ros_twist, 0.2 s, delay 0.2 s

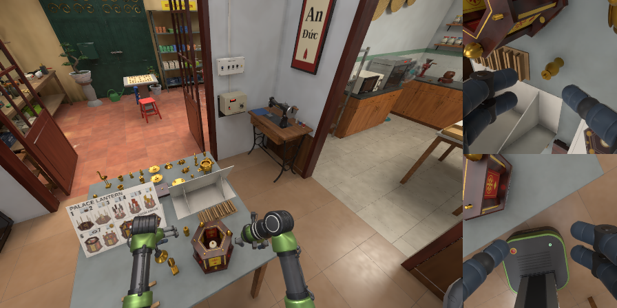R 463 -128 1097, 17 -2 -99, -9 -100 0, 53, tips 0 -36 145, 12 35 146, -12 34 146. L 567 227 1026, 39 -40 -83, -23 83 -51, 38, tips 0 28 145, 12 -27 146, -12 -27 146. Base. Head -6 38. Camera 119 -9 1841, 78 -9 -61, -11 -99 0

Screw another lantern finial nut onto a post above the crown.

right_twist: {linear: {x: 0.000, y: 0.000, z: 0.000}, angular: {x: 0.00, y: 0.00, z: 0.00}}
right_gripper: {position: 0.053}
right_thumb: {thumb_x: 0.000, thumb_y: 0.000, thumb_z: 0.000}
right_index: {index_x: 0.000, index_y: 0.000, index_z: 0.000}
right_middle: {middle_x: 0.000, middle_y: 0.000, middle_z: 0.000}
left_twist: {linear: {x: -0.102, y: 0.155, z: -0.033}, angular: {x: -0.62, y: 0.01, z: 1.90}}
left_gripper: {position: 0.038}
left_thumb: {thumb_x: 0.000, thumb_y: 0.000, thumb_z: 0.000}
left_index: {index_x: 0.000, index_y: 0.000, index_z: 0.000}
left_middle: {middle_x: 0.000, middle_y: 0.000, middle_z: 0.000}
cmd_vel: {linear: {x: 0.000, y: 0.000}, angular: {z: 0.00}}
head: {pan: 0.00, tilt: 0.00}
